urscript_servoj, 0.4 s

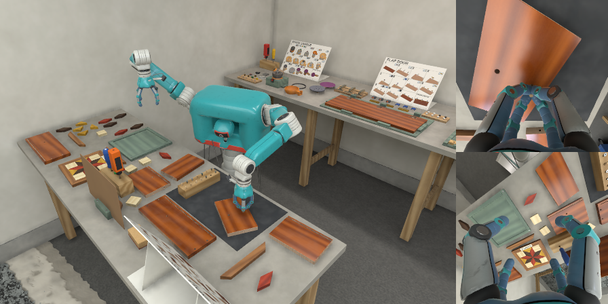R joints 151 77 -108 96 136 -106 54, 368 -288 344, -1 0 -100, 99 -13 -1, 96, tips 0 -55 123, 55 0 123, 0 55 123, -55 0 123. L joints 107 54 -111 67 -60 73 -132, 593 317 43, 1 0 -100, -92 -39 -1, 1, tips 0 6 122, 7 0 122, 0 -9 122, -7 0 122. Torso joints 318. Base. Camera 1568 714 967, -77 -37 -52, -42 91 -2
servoj([2.6369, 1.3377, -1.8879, 1.6741, 2.3660, -1.8501, 0.9352]) # right
rq_move(60) # right
set_thumb([0.000, -0.055, 0.123]) # right
set_index([0.055, 0.000, 0.123]) # right
set_middle([0.000, 0.055, 0.123]) # right
set_ring([-0.055, 0.000, 0.123]) # right
servoj([1.8665, 0.9428, -1.9454, 1.1656, -1.0431, 1.2741, -2.3013]) # left
rq_move(253) # left
set_thumb([0.000, 0.006, 0.122]) # left
set_index([0.007, 0.000, 0.122]) # left
set_middle([0.000, -0.009, 0.122]) # left
set_ring([-0.007, 0.000, 0.122]) # left
set_torso([0.318])
set_base([0.000, 0.000, 0.0000])

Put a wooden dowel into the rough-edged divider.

servoj([2.6352, 1.3354, -1.8882, 1.6711, 2.3656, -1.8499, 0.9337]) # right
set_index([0.054, 0.000, 0.123]) # right
servoj([1.8553, 0.9363, -1.9449, 1.1589, -1.0460, 1.2656, -2.3028]) # left
rq_move(255) # left
set_thumb([0.000, -0.015, 0.106]) # left
set_index([-0.025, -0.002, 0.094]) # left
set_middle([0.000, 0.025, 0.092]) # left
set_ring([0.025, -0.002, 0.094]) # left
set_base([0.000, 0.000, -0.0001])
